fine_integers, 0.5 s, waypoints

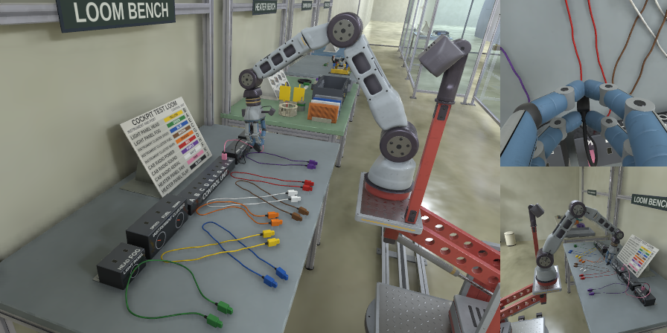R 801 5 152, -18 8 -98, 14 99 5, 0, tips 18 -4 147, 18 6 147, -18 8 147, -18 -9 147. Base. Camera 420 1260 679, 28 -86 -44, -94 -33 4
80055,474,15247,-2076,-29514,-996,0,1842,-416,14706,1842,632,14744,-1842,820,14708,-1842,-913,14696,0,0,0

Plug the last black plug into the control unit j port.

92376,3673,13826,-190,-34152,-30,0,1842,858,14096,1842,-1337,13813,-1842,-1019,13826,-1842,919,13812,1,-1,0
